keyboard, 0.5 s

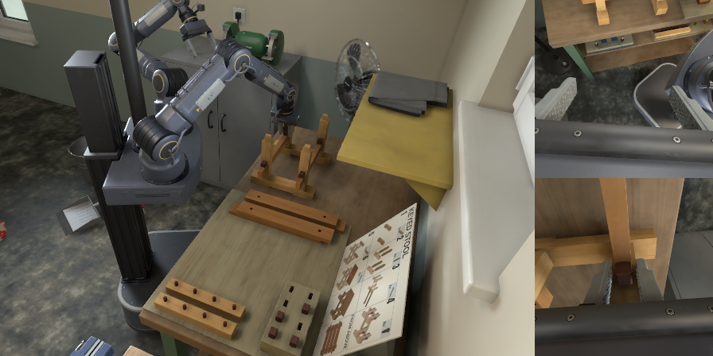R 121 809 1330, 10 97 24, -93 0 38, 28. L -232 553 1532, 47 79 -39, -63 0 -77, 110. Base. Camera 928, 3 62 78, 100 -5 0

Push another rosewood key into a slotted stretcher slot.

R> a4 r19 s13
